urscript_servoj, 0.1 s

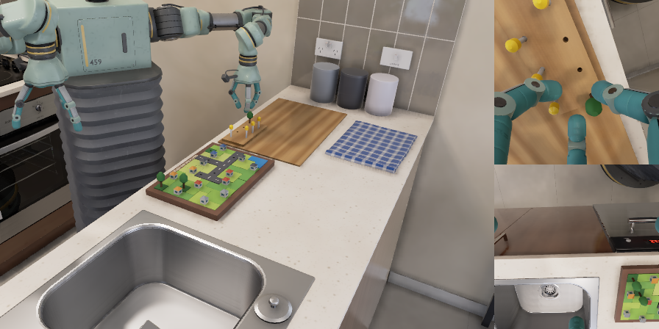R joints 100 48 -79 116 -123 131 113, 423 -222 234, 0 0 -100, 0 100 0, 142, tips 0 -82 147, 71 41 147, -71 41 147. L joints 113 96 -113 140 -128 111 -134, 258 412 98, 1 -1 -100, -79 -61 0, 32, tips 0 24 146, 21 -12 147, -21 -12 147. Torso joints 420. Base. Camera 1512 -333 694, -74 45 -49, 50 87 5
servoj([1.7451, 0.8302, -1.3702, 2.0169, -2.1443, 2.2803, 1.9724]) # right
rq_move(0) # right
set_thumb([0.000, -0.082, 0.147]) # right
set_index([0.071, 0.041, 0.147]) # right
set_middle([-0.071, 0.041, 0.147]) # right
servoj([1.9690, 1.6812, -1.9755, 2.4389, -2.2349, 1.9354, -2.3448]) # left
rq_move(198) # left
set_thumb([0.000, 0.024, 0.146]) # left
set_index([0.021, -0.012, 0.147]) # left
set_middle([-0.021, -0.012, 0.147]) # left
set_torso([0.420])
set_base([0.000, 0.000, 0.0000])

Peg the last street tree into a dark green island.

servoj([1.7452, 0.8290, -1.3720, 2.0144, -2.1455, 2.2801, 1.9708]) # right
servoj([1.9210, 1.8064, -1.9516, 2.4179, -2.2945, 1.9557, -2.4757]) # left
set_index([0.020, -0.012, 0.147]) # left
set_middle([-0.020, -0.012, 0.146]) # left
set_base([0.000, 0.000, -0.0002])
